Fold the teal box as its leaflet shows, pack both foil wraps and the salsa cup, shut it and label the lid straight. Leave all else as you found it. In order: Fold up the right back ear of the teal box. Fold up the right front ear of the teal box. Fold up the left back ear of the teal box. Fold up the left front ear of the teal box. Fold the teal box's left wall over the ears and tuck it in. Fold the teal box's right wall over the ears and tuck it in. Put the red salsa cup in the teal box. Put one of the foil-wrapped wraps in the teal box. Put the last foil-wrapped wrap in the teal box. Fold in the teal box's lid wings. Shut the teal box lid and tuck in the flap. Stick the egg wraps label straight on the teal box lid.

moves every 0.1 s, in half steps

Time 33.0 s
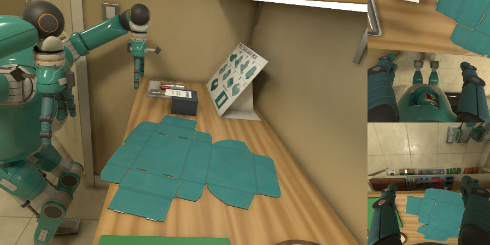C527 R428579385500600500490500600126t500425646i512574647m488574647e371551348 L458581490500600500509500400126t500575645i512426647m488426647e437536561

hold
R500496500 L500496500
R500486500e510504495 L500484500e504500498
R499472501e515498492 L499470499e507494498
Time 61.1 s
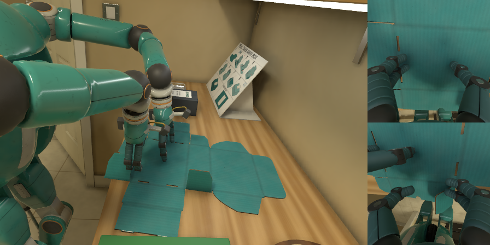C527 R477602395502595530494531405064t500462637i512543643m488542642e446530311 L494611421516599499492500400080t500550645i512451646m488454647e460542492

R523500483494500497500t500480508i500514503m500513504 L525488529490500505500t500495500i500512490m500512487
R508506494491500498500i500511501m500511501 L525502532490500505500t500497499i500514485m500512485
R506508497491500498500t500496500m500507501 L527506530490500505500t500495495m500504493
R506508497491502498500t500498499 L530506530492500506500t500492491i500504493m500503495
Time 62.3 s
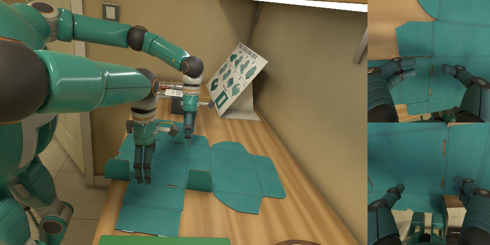C527 R483605391509599512494513401100t500441646i512558646m488558647e449527317 L512610440504598479493479402046t500532629i512469630m488470630e456545504

R506506497491500498500 L527504530492500506500
R506506497491500498500 L528504529493502505500
R504506496491500498500e506490514 L528506529493502505500
R504506496491500498500 L528506529492500506500
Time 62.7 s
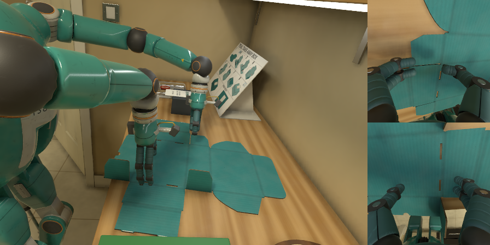C527 R484606389512599506494506400100t500441646i512558646m488558647e450526320 L518611446500596473493473404046t500532629i512469630m488469630e456547504

R503506497491500498500 L524506527492500506500
R503510497491502498500 L515512516
R503512497494502497500 L507520504
R501520499496500499500 L503524497
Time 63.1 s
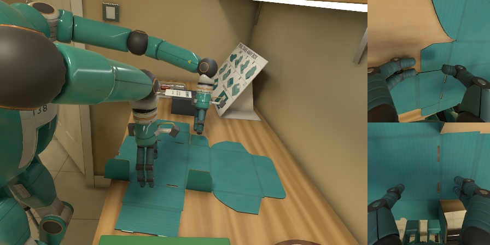C527 R485607389514599500493501400100t500441646i512558646m488558647e451525323 L521613450498595469493469405046t500532629i512469630m488469630e456549502

R499528499 L500524497
R500532500
R500530500 L499508499
R500524500 L499508499499500501500m500499501
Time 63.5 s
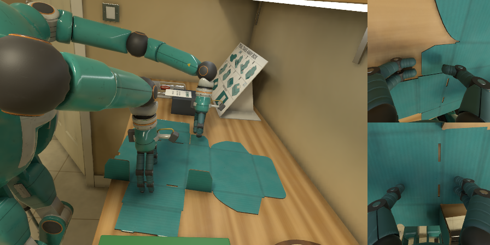C527 R485612389514599498493499400101t500441646i512558646m488560645e452528325 L521616450498595470493470405046t500532629i512470630m488470630e456550501

Rm500497501 Li500499501
hold
Rm500496502 Li500499502m500498502
Rm500495502 L500506497
